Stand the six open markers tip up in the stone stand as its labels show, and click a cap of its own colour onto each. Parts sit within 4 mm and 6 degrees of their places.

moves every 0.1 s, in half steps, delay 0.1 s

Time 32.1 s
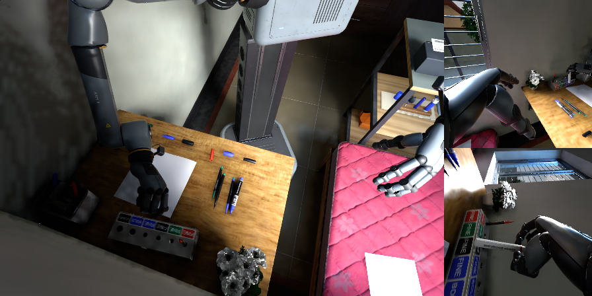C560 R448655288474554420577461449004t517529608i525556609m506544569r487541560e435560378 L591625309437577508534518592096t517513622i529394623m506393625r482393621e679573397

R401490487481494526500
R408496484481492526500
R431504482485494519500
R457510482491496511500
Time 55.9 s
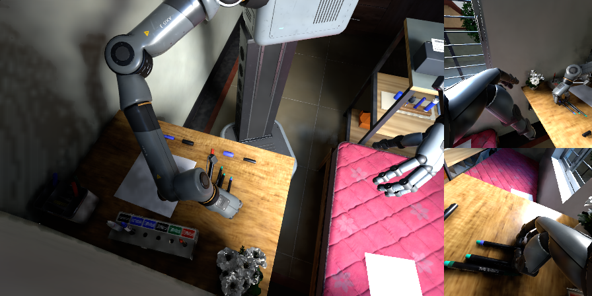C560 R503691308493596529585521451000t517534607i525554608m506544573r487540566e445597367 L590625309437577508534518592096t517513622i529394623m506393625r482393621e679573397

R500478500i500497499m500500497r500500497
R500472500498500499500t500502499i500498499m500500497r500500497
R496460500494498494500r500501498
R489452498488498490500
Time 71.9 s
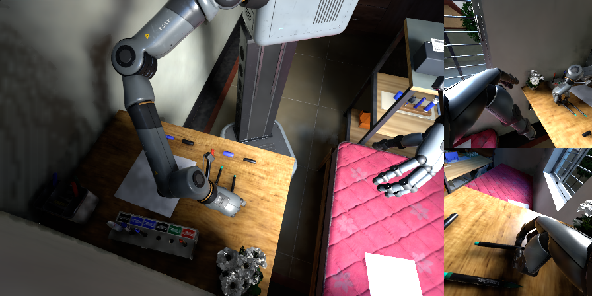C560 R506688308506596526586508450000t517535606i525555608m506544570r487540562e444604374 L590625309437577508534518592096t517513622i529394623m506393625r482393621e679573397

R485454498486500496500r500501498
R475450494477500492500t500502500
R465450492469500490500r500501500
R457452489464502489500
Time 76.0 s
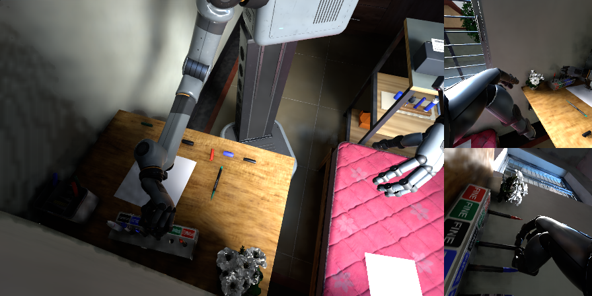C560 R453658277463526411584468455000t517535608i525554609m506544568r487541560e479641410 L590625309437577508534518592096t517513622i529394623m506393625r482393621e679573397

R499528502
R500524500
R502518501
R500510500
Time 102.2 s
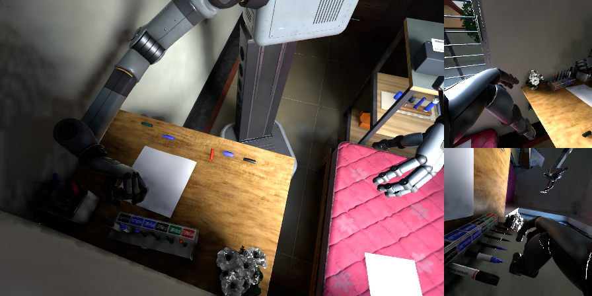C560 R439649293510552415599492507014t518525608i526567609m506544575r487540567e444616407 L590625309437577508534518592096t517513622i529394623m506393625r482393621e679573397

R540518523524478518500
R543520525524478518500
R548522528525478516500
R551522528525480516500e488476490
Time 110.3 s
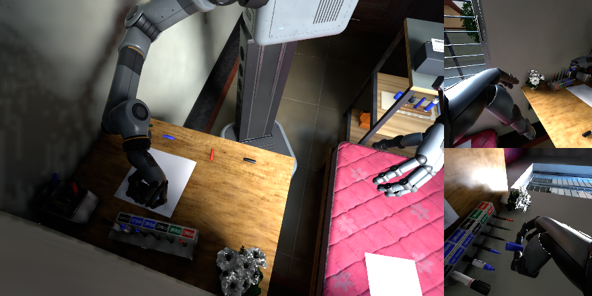C560 R448644290458552426587500450005t517530607i525559608m506544565r487542558e441609422 L590625309437577508534518592096t517513622i529394623m506393625r482393621e679573397

R462496481472524496500
R463498479472524496500
R465500480473526495500
R468504480473526495500
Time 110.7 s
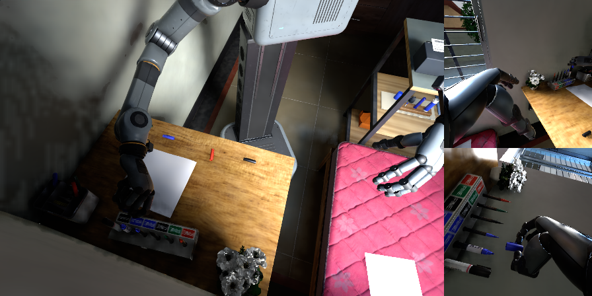C560 R439642286446538425576485437005t517530607i525559608m506544565r487542558e452622423 L590625309437577508534518592096t517513622i529394623m506393625r482393621e679573397

R473510478474524496500
R481516478482520495500
R488516481489512498500
R493510489t502503499
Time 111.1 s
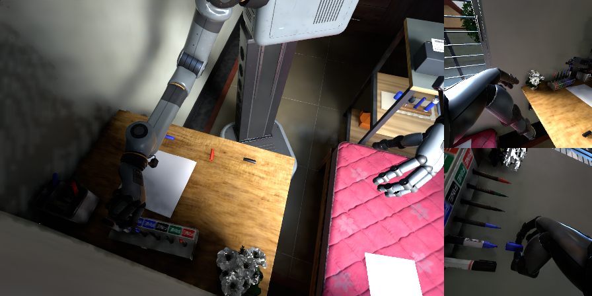C560 R433645281435529429564471429005t517530607i525559608m506544565r487542558e475639415 L591625309437577508534518592096t517513622i529394623m506393625r482393621e679573397

hold
Rt501502500i500497499m500500502r500500501
R499500502500502500500r500500502
R500500500m500500502
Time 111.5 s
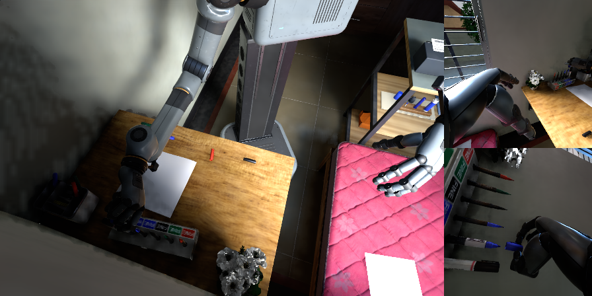C560 R432645280435529430563470429006t518529608i525559609m506544566r487542558e479641412 L590625309437577508534518592096t517513622i529394623m506393625r482393621e679573397

Rm500500502r500500502
hold
hold
R497500498508500503500
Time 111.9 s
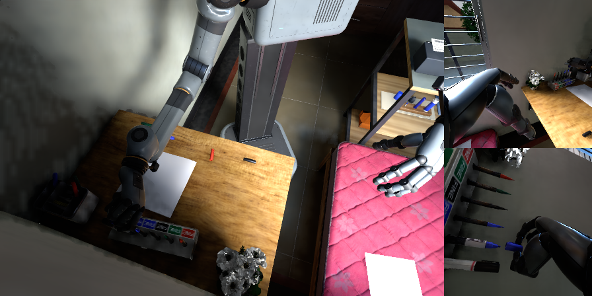C560 R432646280434529430563470428006t518529608i525559609m506544568r487542561e480641412 L590625309437577508534518592096t517513622i529394623m506393625r482393621e679573397

R494500494517500503500e386446527
R495504497516500501500e371426525
R497508501
R502508501503498499500
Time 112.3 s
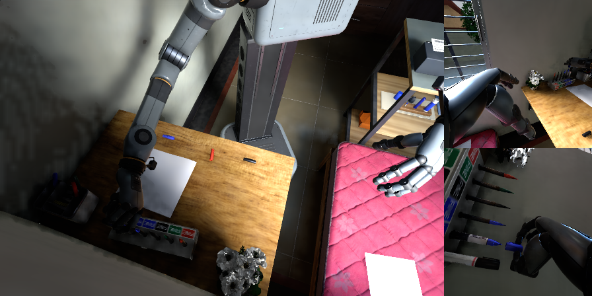C560 R431646280433533434563478425006t518529608i525559609m506544569r487542561e461631415 L590625309437577508534518592096t517513622i529394623m506393625r482393621e679573397

R504506500
R503508499
R500514500
R498516499
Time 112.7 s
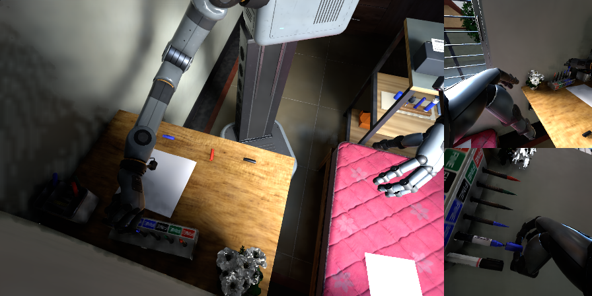C560 R432648280434534433564479426006t518529608i525559609m506544569r487542561e463633415 L591625309437577508534518592096t517513622i529394623m506393625r482393621e679573397

R498520499
R502520501
R502518501
R503514499
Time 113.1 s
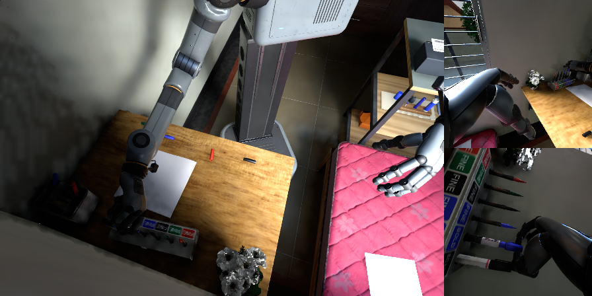C560 R432653280434534433564478426006t518529608i525559609m506544569r487542561e471638413 L591625309437577508534518592096t517513622i529394623m506393625r482393621e679573397

R500510500
R497508501
hold
hold
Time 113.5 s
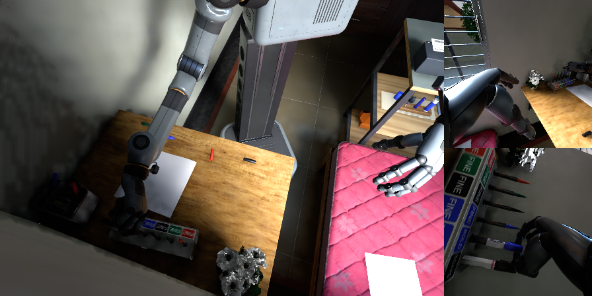C560 R432655280434534433563478426006t518529608i525559609m506544569r487542561e475639411 L590625309437577508534518592096t517513622i529394623m506393625r482393621e679573397

hold
R502500501i500498499
R500502500t500501500i500499500
R500500500t500499500i500501500
R500496500t500498500i500502500
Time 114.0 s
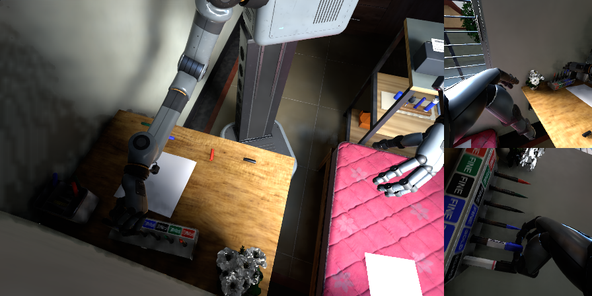C560 R432655280434534433563478426006t517529608i525559609m506544569r487542561e476640411 L590625309437577508534518592096t517513622i529394623m506393625r482393621e679573397

R500488500t500497500i500502500
R500482500t500497500i500503500
R500478500i500505500m500500501r500500501
R507476497t500501500m500500504r500499503
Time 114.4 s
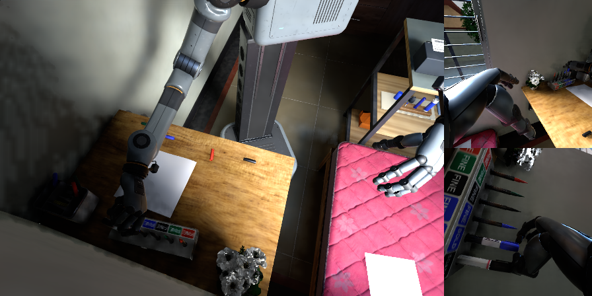C560 R432652280434534433563478426011t517525608i525562609m506544569r487542561e472638412 L590625309437577508534518592096t517513622i529394623m506393625r482393621e679573397

R519484488m500500505r500499504
R526496481r500499504e477488492
R517508487t500501499m500500503e520514487
R508518495r500500502e546528487
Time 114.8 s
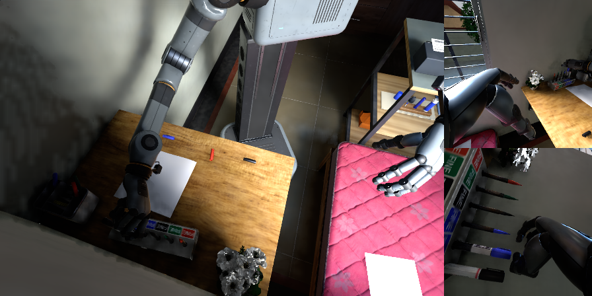C560 R436650277433534433563478426012t517527608i526565609m506544573r487541565e463633413 L590625309437577508534518592096t517513622i529394623m506393625r482393621e679573397

R503522499r500500501e551528487
R502528501e552526485
R499532502t503499501e549522486
R498534499t505498502e544518487
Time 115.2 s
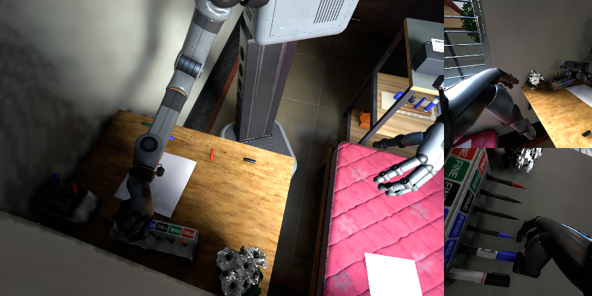C560 R437653277433533433564478426009t512529606i526566609m506544575r487541566e472638410 L591625309437577508534518592096t517513622i529394623m506393625r482393621e679573397

R497530498t506497502e531514492
Rt511496503e522510495
R496524500t513496503
Rt514496503
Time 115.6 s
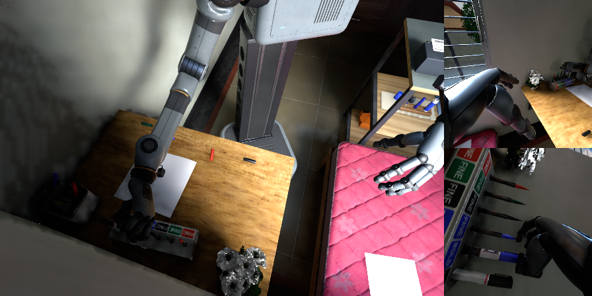C560 R437654277433533433564479426009t509529606i526566609m506544575r487541566e475640409 L591625310437577508534518592096t517513622i529394623m506393625r482393621e679573397

Rt516495503
Rt517495503
R496524500t517495503
R491514499t517495502
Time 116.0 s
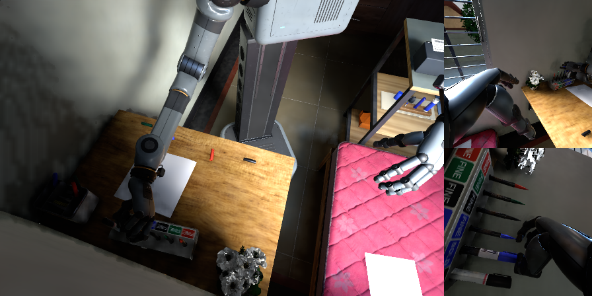C560 R437653277433532433564479426010t511528607i526566609m506544575r487541566e475639409 L591625310437577508534518592096t517513622i529394623m506393625r482393621e679573397

R488502497t515496502e485494505
R488494497t515496502e482490505
R494488498t512497502e485492505
R503476499e495496504
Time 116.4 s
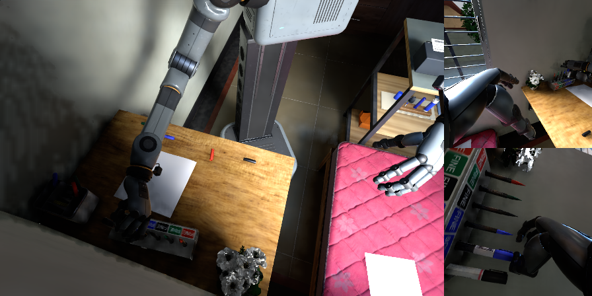C560 R435651277433533433564479426012t520527608i526566609m506544575r487541566e468636411 L591625309437577508534518592096t517513622i529394623m506393625r482393621e679573397

R507468504499498497500e506502506
R513470513503494499500t501499500e503498514
R516482527511488502500t493501499
R519492538518480505500t490502499
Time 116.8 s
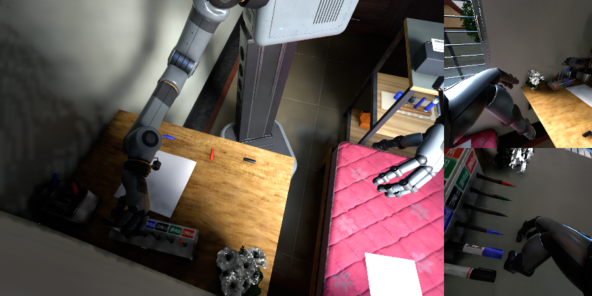C560 R437645279435535432566481427014t527525609i526566609m506544575r487541566e468636413 L590625309437577509534518592096t517513622i529394623m506393625r482393621e679573397

R517500544522474507500t492502499
R516508546523472508500t496503499i500497499m500500499
R515512547525472509500i500499500m500499500
R514514549526472507500i500498499m500500499
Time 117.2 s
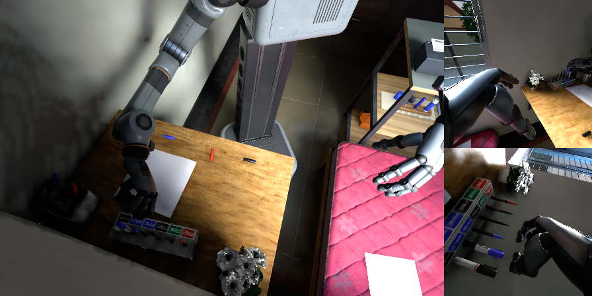C560 R441646288446544428579496439010t518527608i526564608m506544574r487541566e461631421 L590625309437577508534518592096t517513622i529394623m506393625r482393621e679573397

R514516549526472507500i500501500m500500501
R514516549526472507500
R512518552526474507500i500501501
R512520552526474507500
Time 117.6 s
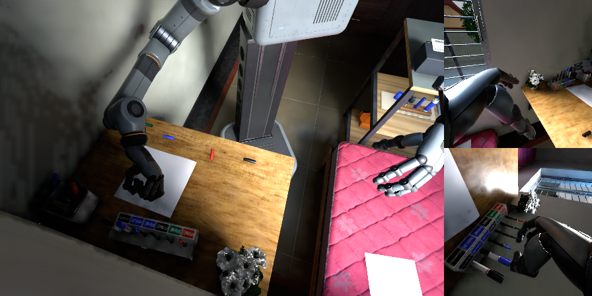C560 R445650299458555428590512457009t518529607i526565608m506544575r487541566e454623427 L590625309437577508534518592096t517513622i529394623m506393625r482393621e679573397

R512520552526474507500
R511518554529474507500
R510520556529474507500
R510520556529476507500
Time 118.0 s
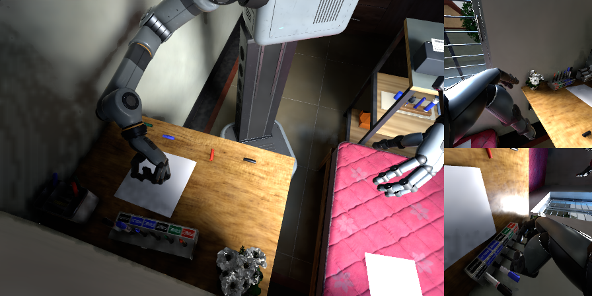C560 R447655312468567433595524479009t518529607i526565609m506544575r487541566e448615431 L590625309437577508534518592096t517513622i529394623m506393625r482393621e679573397

R511522557529476507500
R512520555529476507500
R511518554529478507500
R510520556532478506500
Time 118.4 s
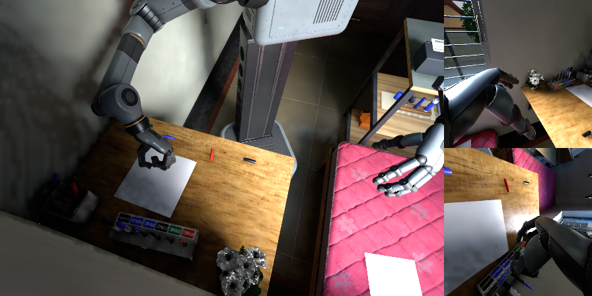C560 R450660324475579444595532502009t518529607i526565609m506544575r487541566e444607433 L590625309437577508534518592096t517513622i529394623m506393625r482393621e679573397

R510520556530476505500
R510520556530476505500
R509518553530478505500
R507518552530478505500
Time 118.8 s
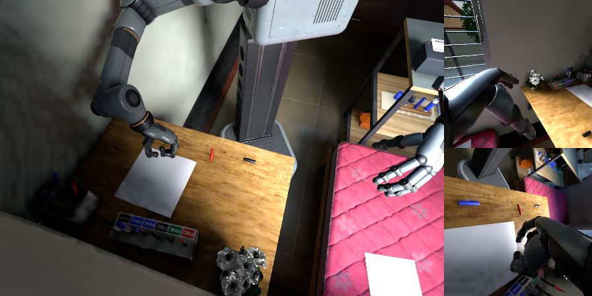C560 R452664337480589459591533526009t518528607i526565609m506544575r487541566e439600432 L590625309437577508534518592096t517513622i529394623m506393625r482393621e679573397

R507518552530476505500
R508518550530476505500
R509516549530478505500
R508518548529478507500
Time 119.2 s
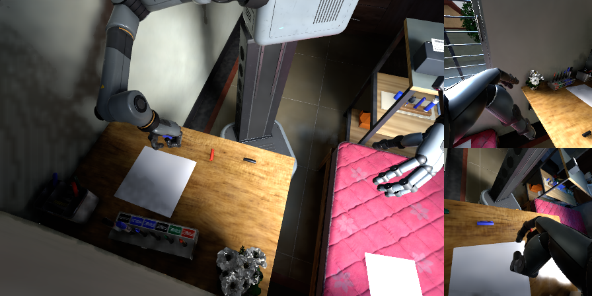C560 R454669349482595476583528549009t518528607i526565609m506544575r487541566e436594428 L590625309437577508534518592096t517513622i529394623m506393625r482393621e679573397

R506518546529476507500
R507520545530476505500
R508522540530476505500
R507524538530476505500
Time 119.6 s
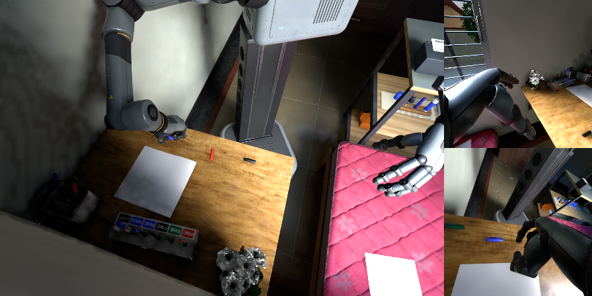C560 R455673360479598494571519568009t518528607i526565609m506544575r487541566e433590421 L590625309437577508534518592096t517513622i529394623m506393625r482393621e679573397

R505526534527478505500
R504528527519484503500
R503528518511490502500
R502518508506494502500
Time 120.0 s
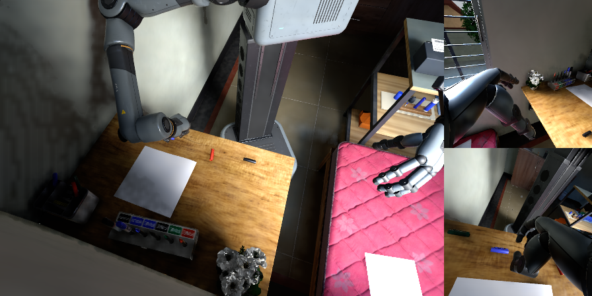C560 R456679367476597508560509580009t518528607i526565609m506544575r487541566e432591413 L591625309437577508534518592096t517513622i529394623m506393625r482393621e679573397

hold
hold
hold
hold
R484512506
